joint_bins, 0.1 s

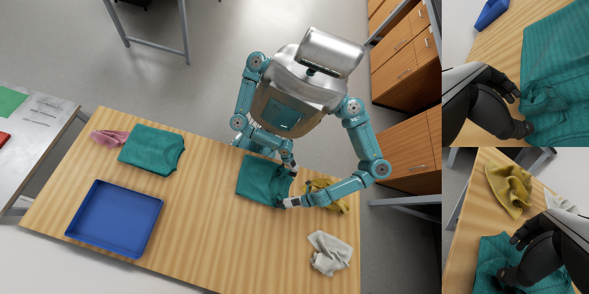R joints 56 -6 -87 90 37 -61 21, 307 204 869, 0 0 -100, 27 96 0, 43, tips 15 17 124, 21 76 125, 4 76 125. L joints 62 59 -78 94 80 -38 -15, 501 262 868, 0 0 -100, -70 72 0, 44, tips 15 -17 125, 21 -76 125, 4 -76 125. Torso joints 344. Base. Camera 777 -83 1887, -35 -12 -93, -50 86 7

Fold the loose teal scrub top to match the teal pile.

129 130 129 130 129 128 127 116 128 128 128 128 128 128 128 128 128 129 128 128 131 125 127 133 115 128 128 128 128 128 128 128 128 128 128 128 128 128
